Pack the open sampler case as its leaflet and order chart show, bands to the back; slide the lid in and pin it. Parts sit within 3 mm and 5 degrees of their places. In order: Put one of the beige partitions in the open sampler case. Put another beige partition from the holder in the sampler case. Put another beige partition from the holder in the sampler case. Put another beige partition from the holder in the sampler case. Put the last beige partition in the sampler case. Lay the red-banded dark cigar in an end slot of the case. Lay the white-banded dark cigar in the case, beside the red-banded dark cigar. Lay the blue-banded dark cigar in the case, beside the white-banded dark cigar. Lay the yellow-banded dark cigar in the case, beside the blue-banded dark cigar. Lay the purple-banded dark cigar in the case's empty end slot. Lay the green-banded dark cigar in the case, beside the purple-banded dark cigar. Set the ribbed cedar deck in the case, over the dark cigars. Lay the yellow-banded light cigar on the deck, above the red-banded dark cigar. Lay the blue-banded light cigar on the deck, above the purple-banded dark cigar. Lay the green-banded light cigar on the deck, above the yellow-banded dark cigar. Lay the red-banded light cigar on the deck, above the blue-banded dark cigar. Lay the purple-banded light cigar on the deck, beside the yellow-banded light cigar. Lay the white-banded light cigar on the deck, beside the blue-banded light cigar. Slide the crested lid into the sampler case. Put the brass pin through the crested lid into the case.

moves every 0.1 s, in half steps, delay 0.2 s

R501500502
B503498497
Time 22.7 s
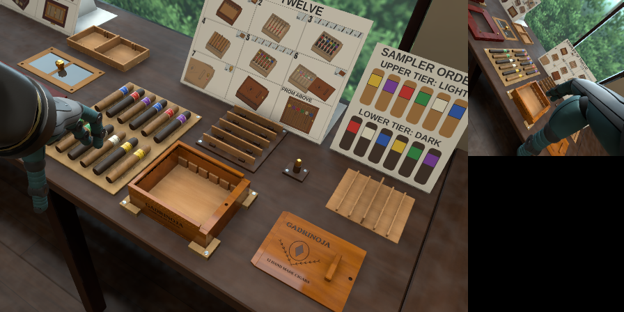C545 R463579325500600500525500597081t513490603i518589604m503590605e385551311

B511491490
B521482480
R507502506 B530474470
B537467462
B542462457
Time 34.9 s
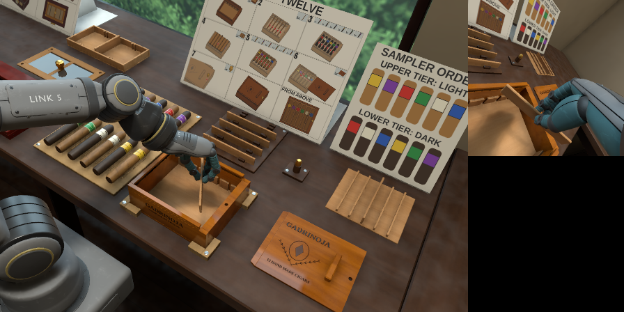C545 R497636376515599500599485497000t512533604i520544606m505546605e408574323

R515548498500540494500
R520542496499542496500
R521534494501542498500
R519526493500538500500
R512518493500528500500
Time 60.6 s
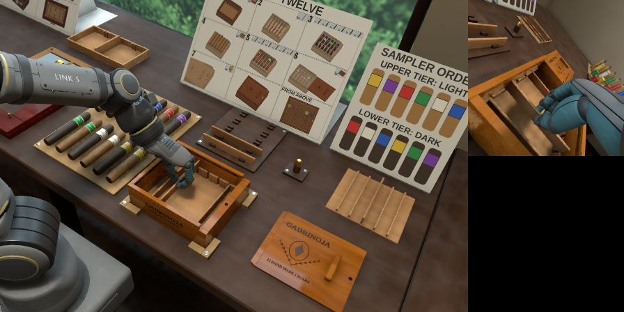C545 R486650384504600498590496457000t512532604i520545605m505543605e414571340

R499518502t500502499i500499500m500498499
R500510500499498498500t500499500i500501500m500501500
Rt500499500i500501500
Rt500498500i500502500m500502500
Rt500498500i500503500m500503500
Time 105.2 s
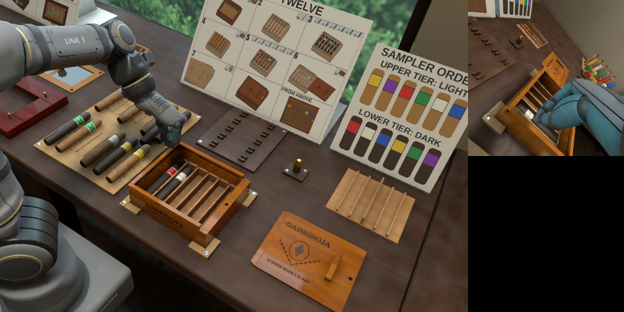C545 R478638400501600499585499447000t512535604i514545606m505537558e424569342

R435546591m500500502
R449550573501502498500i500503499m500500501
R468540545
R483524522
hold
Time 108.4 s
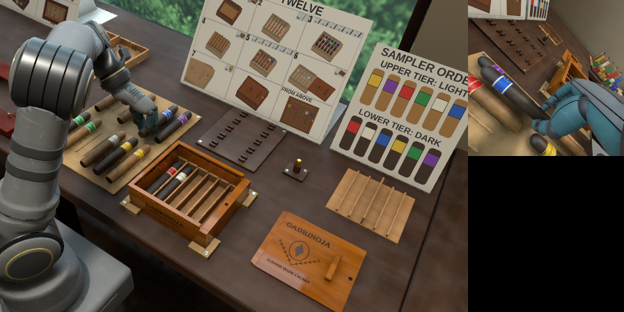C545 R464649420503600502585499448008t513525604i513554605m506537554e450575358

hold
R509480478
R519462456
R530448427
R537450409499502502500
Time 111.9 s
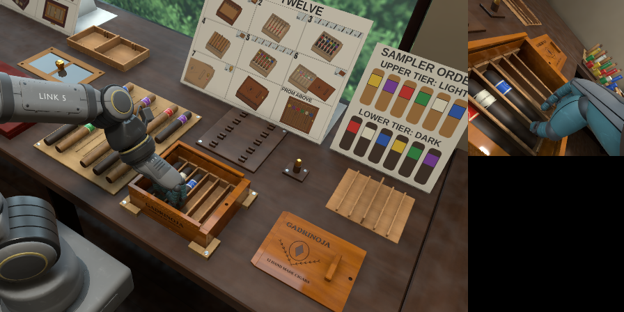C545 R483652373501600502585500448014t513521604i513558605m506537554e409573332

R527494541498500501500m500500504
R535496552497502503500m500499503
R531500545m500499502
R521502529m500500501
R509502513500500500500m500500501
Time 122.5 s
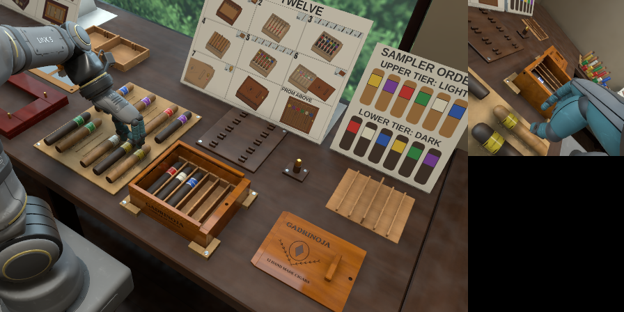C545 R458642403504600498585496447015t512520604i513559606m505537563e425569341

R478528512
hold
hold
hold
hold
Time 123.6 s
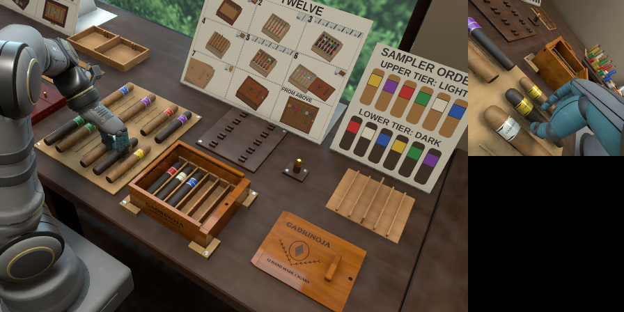C545 R450654406501600499585498447015t512521604i512559606m505537563e437570350

Rt500504501i501494500
Rt500499500i500497499
Rt500504499i501494498m500500499
Rt501509497i502490496m500500497
Rt501512497i502489497
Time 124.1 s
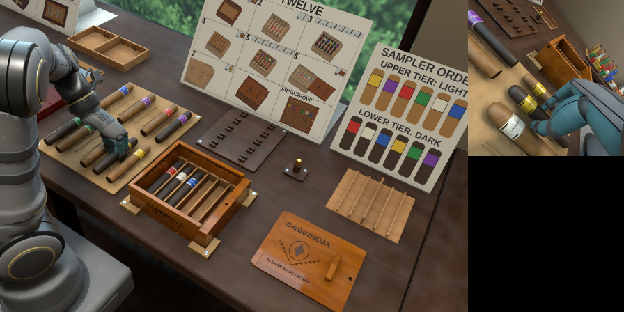C545 R450656406501600499585498447010t512522605i513553606m505537563e439571352

Rt501511497m500500497
R505482497t501511497m500500497
R510454495
R530430482m500500497
R559422463
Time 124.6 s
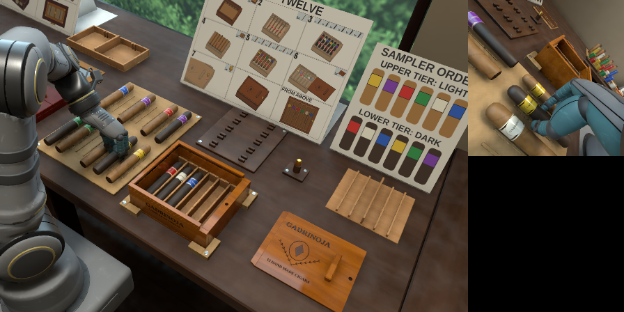C545 R450655406501600499585498447008t513524604i513552606m506537558e438571352

R587428446e391502432
R604438437499500502500m500500498
R612450431
R617460428
R620472427500500500500m500500498
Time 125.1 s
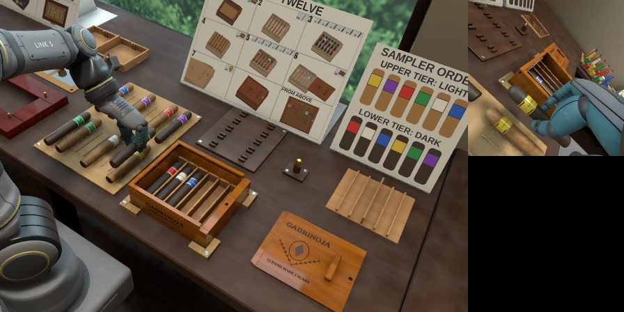C545 R465641398500600499585499447008t513524604i513552606m506537555e421570339

R622484426
R612502431500502500500
R594522442
R566530459
R538524478
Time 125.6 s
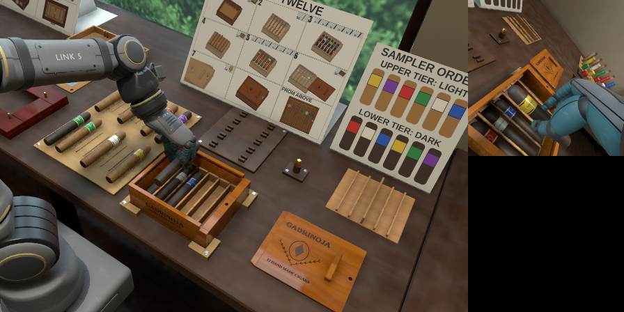C545 R488637383499600500585501447008t513524604i513552606m506537553e416570336

hold
hold
hold
hold
R500522500
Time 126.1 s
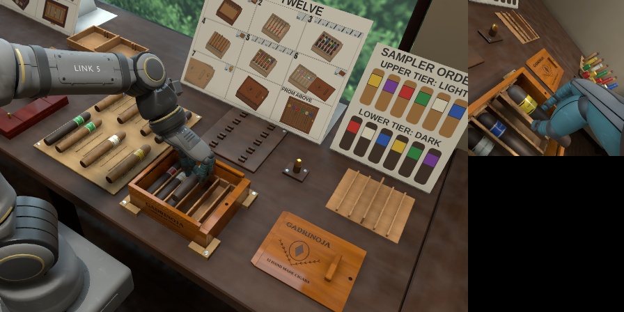C545 R495640379499600499584500446008t513524604i513552606m506537553e419570338

R500542500
R500552500
R500550500
R502542501500502500500t502510497m500501500
R502534501t502508498i501492497
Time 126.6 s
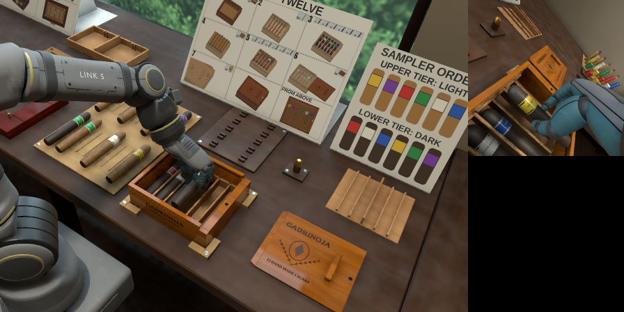C545 R494647379500600499584500447008t513524604i513552606m506537553e421569338

R502520501500500500500t500503499i500497499m499500500
Rt499500500i500501500m500499500
R502502501500498500500t499499500i500501500
Rt500498500i500502500
Rt500497500i500502500
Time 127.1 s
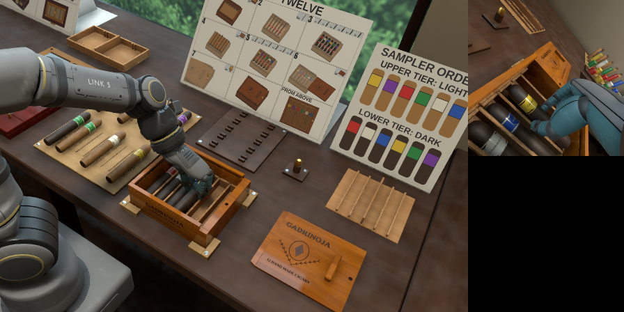C545 R494652379500600499584500446010t513523604i513554606m505537553e424569340

Rt500496500i500504500
Rt500498500i500505500m500500503
Ri500503500m500500505
Rm500500507
hold
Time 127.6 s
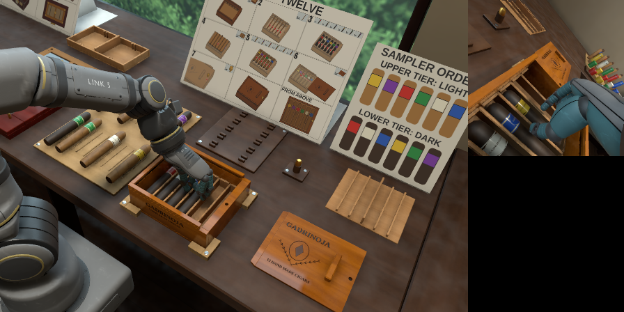C545 R495652379500600499585500447016t513519604i513559606m506537554e424569340

R500486500m500500504
R499460502
R493442523
R483438558
R473450590t500501500i500499499m499500501
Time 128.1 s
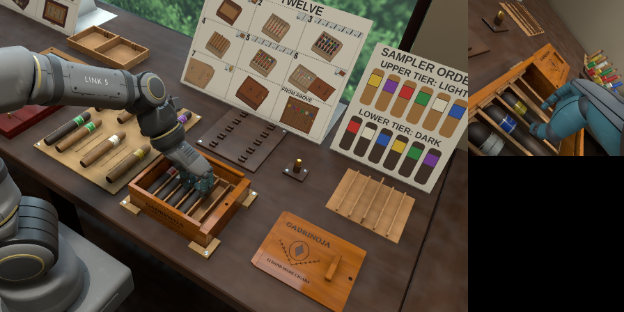C545 R494648379500600499585500447016t513519604i513559606m506536561e423569339

R469466612500500500500
R467480619m500500501
R464492623
R463500625
R463508627501498498500
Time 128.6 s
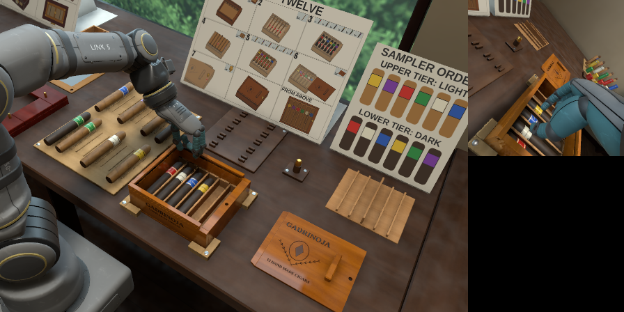C545 R489640399500600499585499447015t513520604i513558605m505536562e431569343

R463518625
R464528623
R468538607
R474548586e541554579
R483544558502500499500e527540556
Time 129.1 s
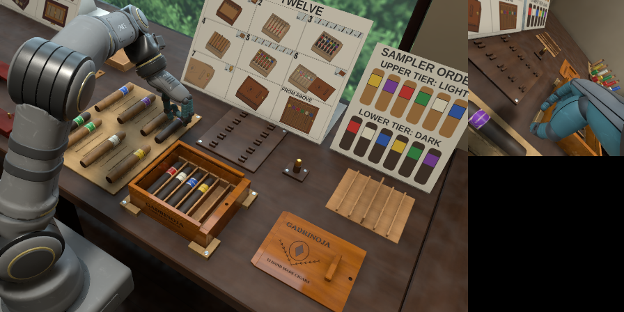C545 R481643424501600498585498447015t513520604i513558605m505536563e450575359

R491530531
hold
hold
hold
hold
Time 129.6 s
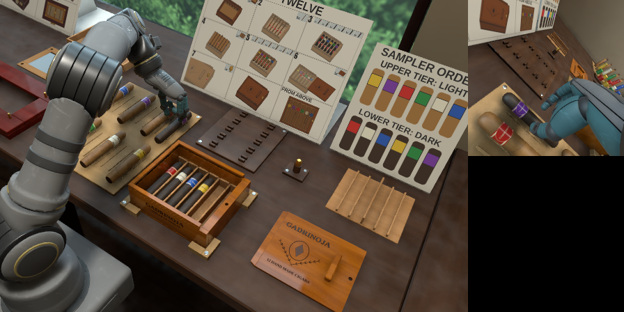C545 R478649434501600499585498447015t513520604i513558605m505536563e456583370

hold
hold
hold
R501498498
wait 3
R503518497
R504534495498502499500
R503542497
R501536498t500502500
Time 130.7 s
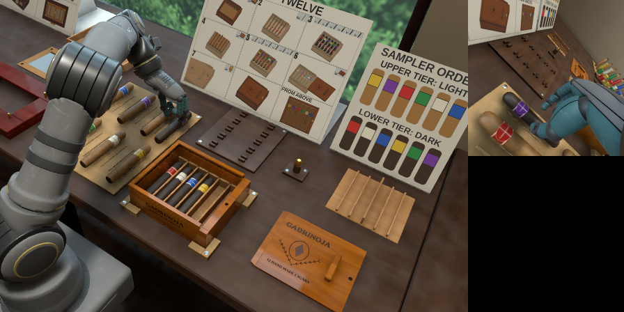C545 R478650433501600499585498447015t513520604i513558605m505536563e456583370

R502522499t500504500i499497500
R501510498500498500500
Rt500504500
Rt500503500i500497500
R502500501t500499500i500497500
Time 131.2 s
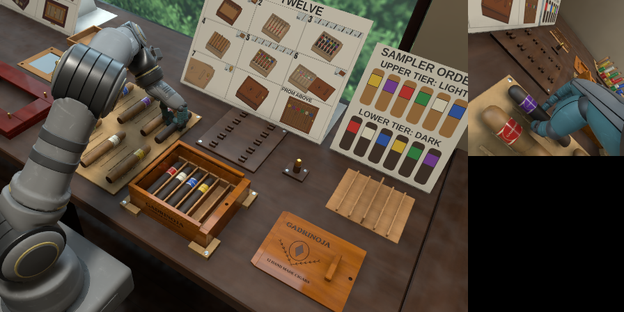C545 R478656433502600498585498447010t513523604i512556605m506536563e457584371

Rt500500499i501500500
Rt500505499i501497499m500500499
Rt501510498i501493498m500500497
R501484496t501511498i501491498
R502454492499500496500m500500497
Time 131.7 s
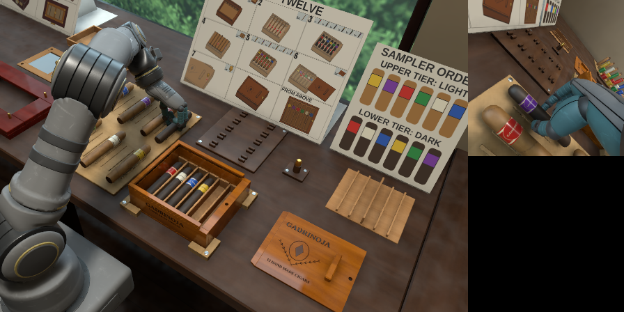C545 R478656433502600498585498447009t513525604i513555605m506536562e457584371

R510428474495500490500i501490497m500500497
R523418444489500482500
R534426414486500477500m500500497
R542440392483500474500
R546456380483502474500
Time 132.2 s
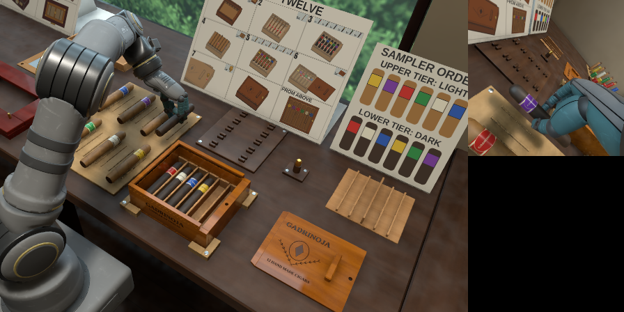C545 R480645428508600495585491448007t513526604i513554605m506537558e454580367

R549470375483502474500t501510497m500500498
R550480373483502474500
R551488371481502473500
R551496371481502473500m500501498
R551502369481500473500
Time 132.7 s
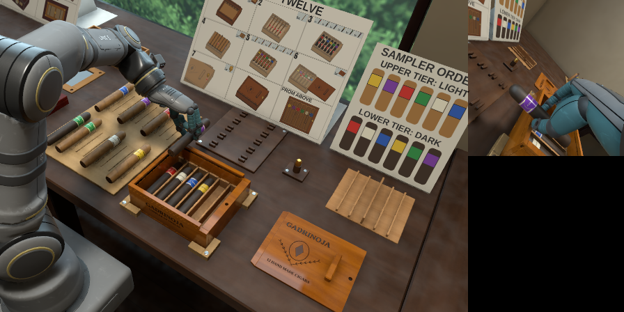C545 R490638403526595484581469450007t513526604i513554605m506537555e442571352

R548512379482500476500
R541522395485500479500
R530524426490500485500
R517516457495500490500
R508508481
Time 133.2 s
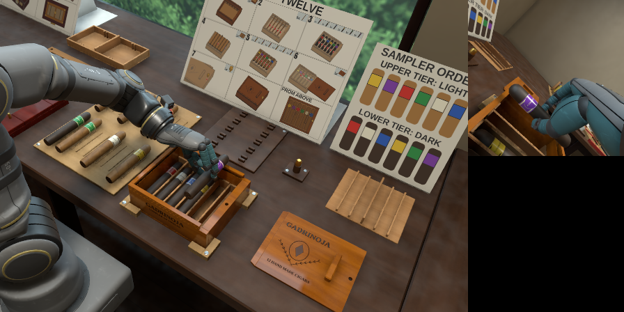C545 R501639378542587473574450454008t513526604i513554605m506538553e431569342

hold
R502500499498502499500
R502500501
hold
R502500501500500500500
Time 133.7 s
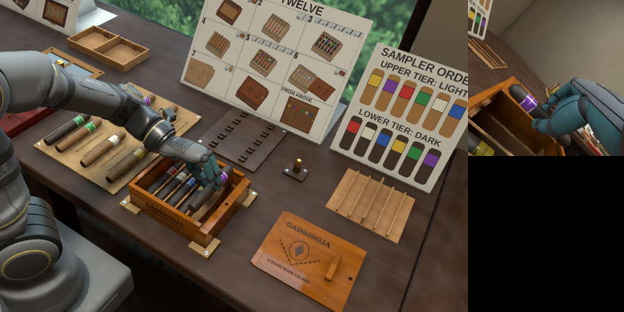C545 R502641374545585471572447455008t513526604i513554605m506538553e430569342

R500504500
R500520500499498498500
R500540500495496494500
R502548501
R502546501495498494500
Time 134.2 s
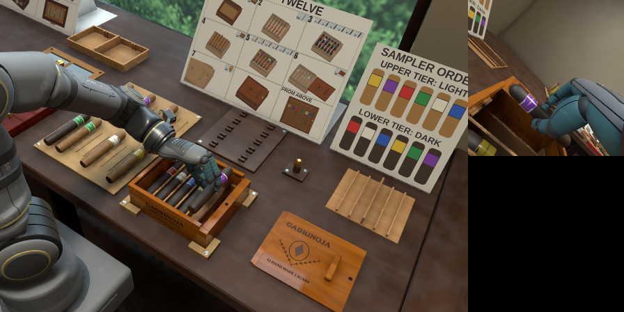C545 R502642374545584471571446455008t513526604i513554605m506538553e431569342

R504536499
R505530497t500507498i501493498
R505518497498498499500t500502499i500498499
Rt500499500i500501500
Rt500499500i500501500
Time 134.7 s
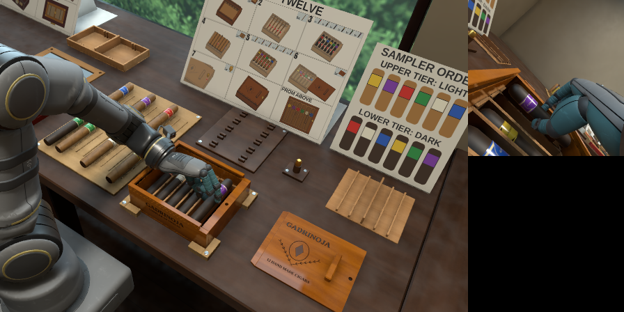C545 R503650374548582469570443458008t513526604i513554605m506538553e439570347

Rt500498500i500502500
R502500501t500498500i500502500
Rt500498500i500502500
Rt500497500m500500501
Rm500499504
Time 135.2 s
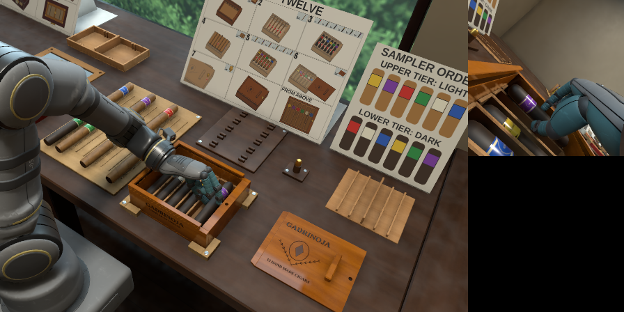C545 R503651374549582469571442459012t513523604i513557605m506538553e440570348

Rm500500505
R499496502m500500505
R489474507501500502500m500500505
R474450517503500505500m500499503
R449438533505500510500m499499503
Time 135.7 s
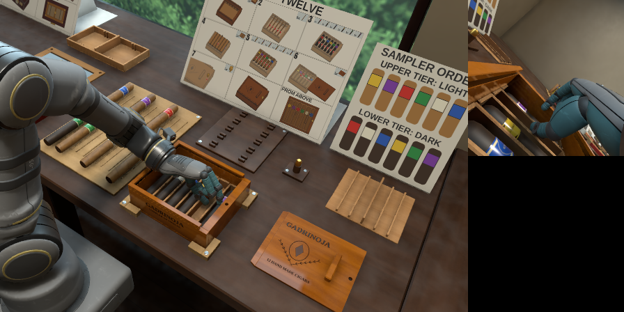C545 R503651374549582469571443459015t513520604i513558605m506537558e440570348

R424438546509500513500i500501500m499500502
R405452560511500518500t500504500i500497500
R395468567513500520500t500500501i500500501
R389482572513502520500t500504500i500497500
R387492573513502520500t500498500i500501500
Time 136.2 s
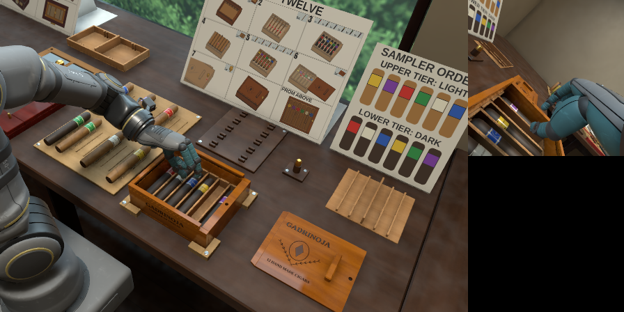C545 R489640382542587474575451456013t513522604i513558605m505536562e429569342

R387500573511502520500
R385504572512502522500t500498500i500501500
R387508573512502522500
R387510573512500522500e549514558
R387514571513500520500
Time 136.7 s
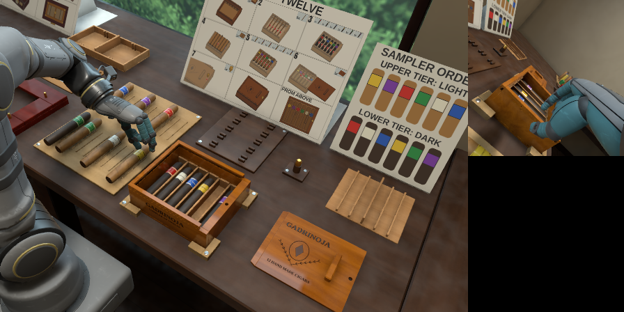C545 R465639397529594482580465451014t513521605i513558605m505537562e431569345

R387516571513502520500
R387518571513502520500
R387522571512502522500e508530579
R389526572512502522500e480530573
R392530568513502520500e462528566
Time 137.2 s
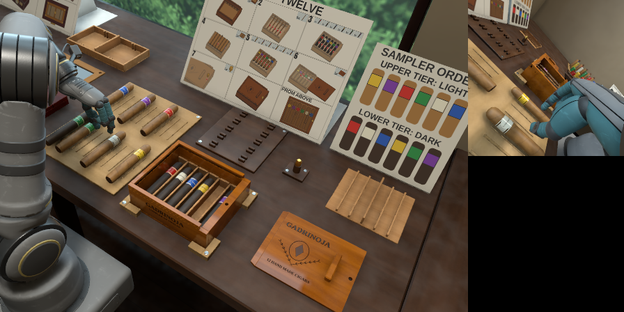C545 R441642412516598490584481449014t513521605i513558605m505537562e440573359

R403536561511502518500e462528558
R421536550510500515500
R451528533507500511500
hold
hold
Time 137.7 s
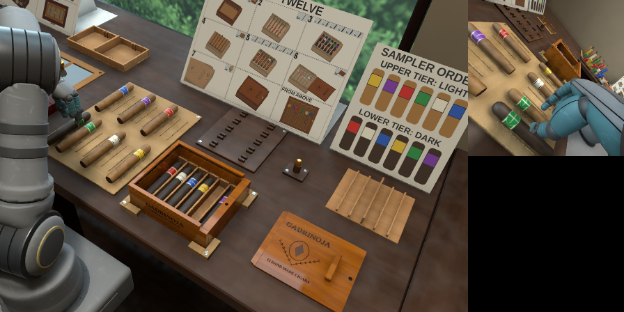C545 R421648425503600497585496447014t513521605i513558605m505537562e435579373

hold
hold
hold
R501516498
R499532496500502500500
R499540496
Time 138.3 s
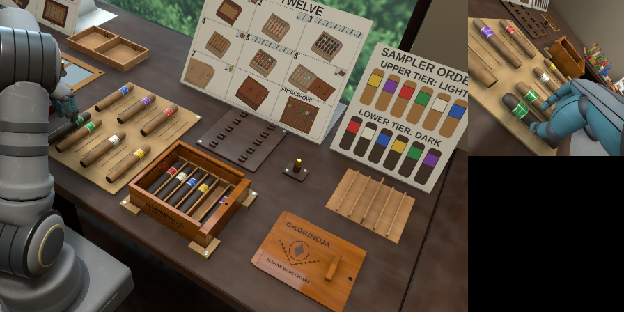C545 R419649426501600499585498447014t513521605i513558605m505537562e434580375

R501536496t500504500i500498500
R502522499t500506500i500496500
R502510499502498501500i500495500
Rt500505500i500495500
Rt500502499i500498499
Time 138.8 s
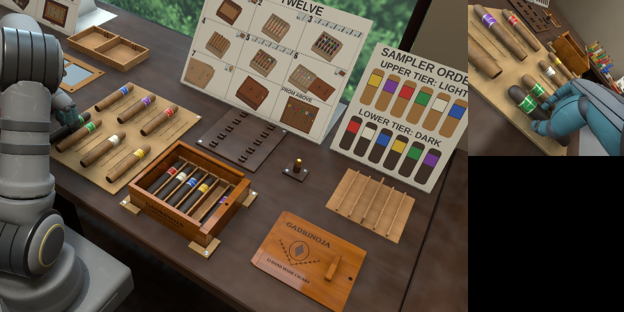C545 R418656426502600499585498447010t513524605i513556605m505537562e434582377

R502500501t501506498i501495498m500500499
Rt501510497i501491497m500500497
Rt501511497i501490497
Rm500500497
R505486497m500500497
R512460493
R533442481m500500497
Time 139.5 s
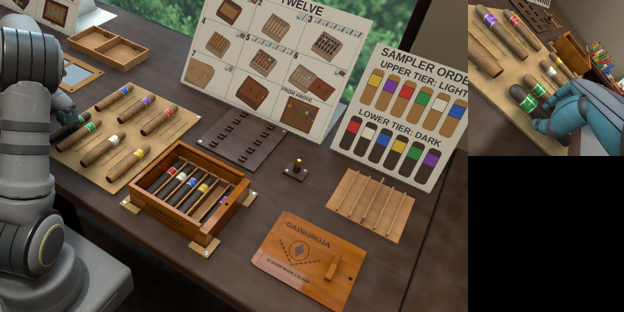C545 R418656426502600499585498447007t513526604i513555605m505537559e434582376

R563438462
R589448445
R605458435m500500498
R610466430
R613472429
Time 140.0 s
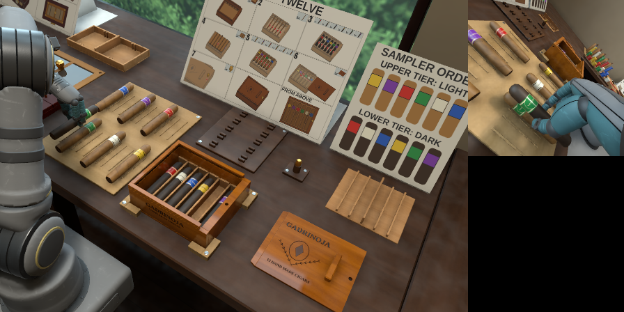C545 R427647421501600500585499447007t513526604i513555605m505537555e435575366

R615478430t500510497m500501499
R615480430
R615482430
R615484428
R615488428
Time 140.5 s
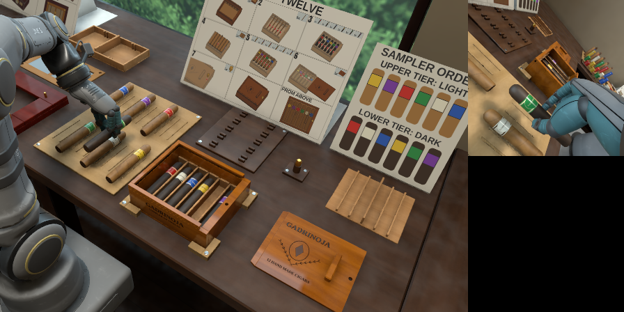C545 R449641407501600500585499447007t513526604i513555605m505538553e430569345

R615490428
R615492430
R615494430
R617496430
R617498428
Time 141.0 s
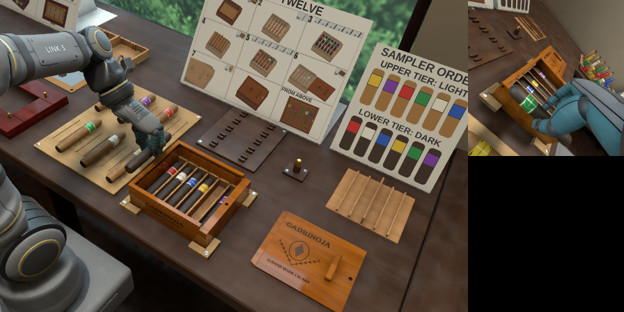C545 R473639392501600500585499447007t512526604i513555605m505538553e424569333

R607506434
R594514442
R569516458
R540512476
hold
